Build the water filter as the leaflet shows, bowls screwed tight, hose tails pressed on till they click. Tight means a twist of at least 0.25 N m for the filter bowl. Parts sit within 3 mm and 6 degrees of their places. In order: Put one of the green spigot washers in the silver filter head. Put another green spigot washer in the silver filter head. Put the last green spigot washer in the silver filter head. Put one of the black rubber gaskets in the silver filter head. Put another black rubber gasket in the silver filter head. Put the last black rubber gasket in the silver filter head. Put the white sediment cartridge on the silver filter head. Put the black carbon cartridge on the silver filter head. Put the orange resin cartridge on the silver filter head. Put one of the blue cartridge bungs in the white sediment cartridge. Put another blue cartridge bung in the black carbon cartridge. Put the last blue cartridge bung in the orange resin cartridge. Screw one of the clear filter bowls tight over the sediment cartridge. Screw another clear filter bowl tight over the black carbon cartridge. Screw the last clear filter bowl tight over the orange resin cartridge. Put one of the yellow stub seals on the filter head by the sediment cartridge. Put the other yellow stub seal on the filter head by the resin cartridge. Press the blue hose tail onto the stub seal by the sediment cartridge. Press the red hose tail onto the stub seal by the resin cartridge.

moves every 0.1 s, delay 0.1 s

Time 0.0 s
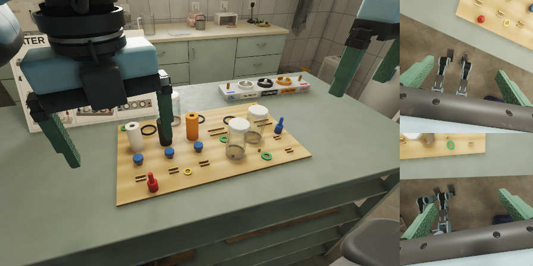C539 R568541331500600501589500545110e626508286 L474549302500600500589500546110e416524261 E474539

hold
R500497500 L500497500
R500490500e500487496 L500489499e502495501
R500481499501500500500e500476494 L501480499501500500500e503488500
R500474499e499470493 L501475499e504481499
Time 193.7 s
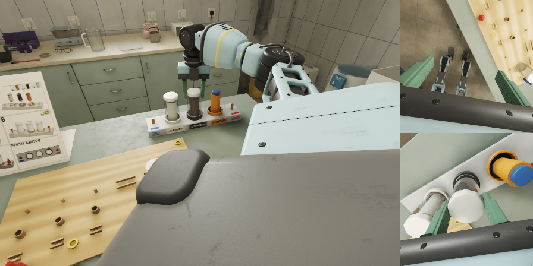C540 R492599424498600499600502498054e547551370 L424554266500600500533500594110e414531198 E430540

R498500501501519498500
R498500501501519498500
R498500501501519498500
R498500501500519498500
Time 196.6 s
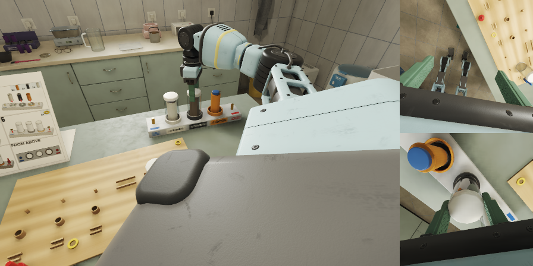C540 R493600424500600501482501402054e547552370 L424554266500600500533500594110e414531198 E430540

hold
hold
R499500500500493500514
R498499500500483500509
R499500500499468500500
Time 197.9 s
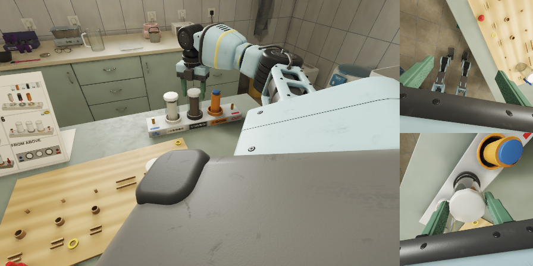C540 R492599424500600500599501484063e547552370 L424554266500600500533500594110e415531198 E430540

R500500500499447501500
R500500500499447501500
R500500500500448500500
R500500500500447500500
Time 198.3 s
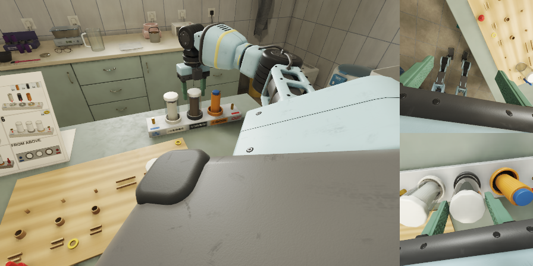C540 R492599424499600500580501561063e546553370 L424554266500600500533500594110e415531198 E430540

R500500500499447500500
R500500500499447500500
R500500500499447500500
R500500500500447501500
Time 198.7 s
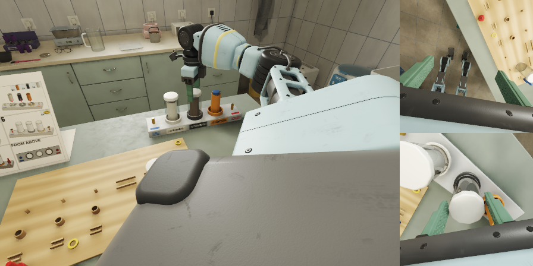C540 R492599424500600499511501599063e546553370 L424554266500600500533500594110e415531197 E430540

R500500500500447501500e501497501
R500500500499447500500
R500500500499447500500
R500501500500447500500
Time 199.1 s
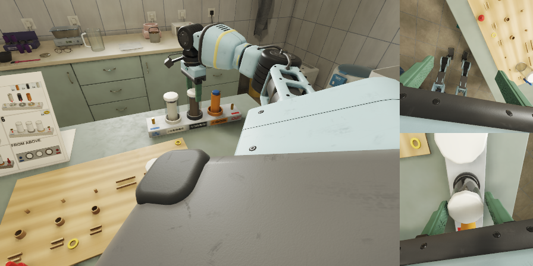C540 R492599424500600499435501576063e546553370 L424554266500600500533500594110e414531198 E430540

R500500500500447501500
R500499500499447501500
R500499500499447500500
R500500500500447500500
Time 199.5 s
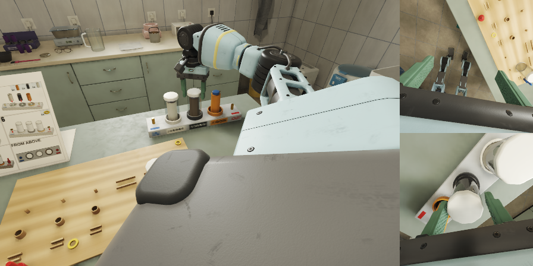C540 R492599424500600500400500505063e546553370 L424554266500600500533500594110e414531198 E430540

R500501500500452501482
R500501500500477500500
R500501500500504500500
R499501500500516500500
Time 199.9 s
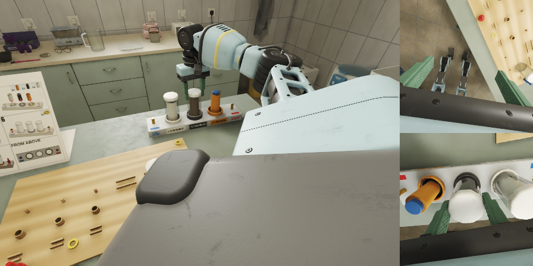C540 R492600424501600500410501457055e546553370 L424554266500600500533500595110e414531197 E430540

R499501500500519500500
R498501500500519500500
R498501500500519500500
R498501500500519500500
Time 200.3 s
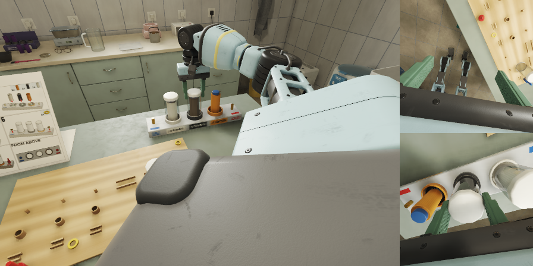C540 R493600424501600500402500483055e546553370 L424554266500600500533500594110e414531198 E430540

R498501500500519500500
R498501500500519500500
R498501500500518500500
R498501500500518499500
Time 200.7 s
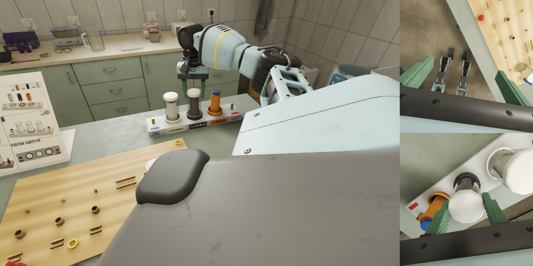C540 R493600424500600500401500511055e546553370 L424554266500600500533500594110e414531198 E430540

R498501500501519499500e501497500
R498501500501519499500
R498501500500519499500
R498501500500519499500
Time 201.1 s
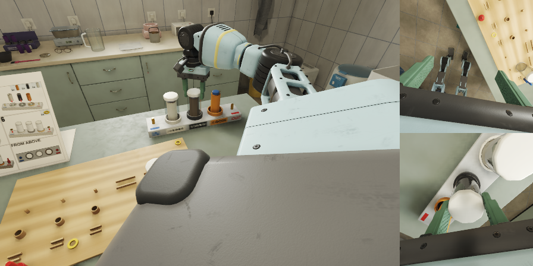C540 R493599424500600500407500538055e546552370 L424554266500600500533500594110e414531198 E430540

R498501500500519499500
R498501500500519499500
R498501500500518499500
R498501500500518499500
